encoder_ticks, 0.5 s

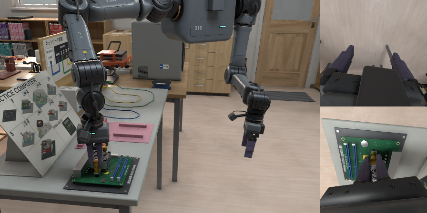R joints 35 90 -68 90 -57 0 -69, 304 -615 862, 0 0 -100, -35 -94 0, 16. L joints 1 -7 -28 90 -6 -91 84, 389 -17 779, 1 -12 -99, 77 -63 9, 94. Torso joints 478. Base. Camera 1086 -823 1360, -81 46 -37, 49 87 1
2447,3069,1277,3071,1395,2047,1258,16,2058,1964,1728,3077,1981,1014,3007,94,478,0,0,2048

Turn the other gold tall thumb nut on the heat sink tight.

2428,3070,1295,3068,1399,2051,1967,0,2059,1964,1728,3077,1981,1014,3007,94,478,0,0,2048
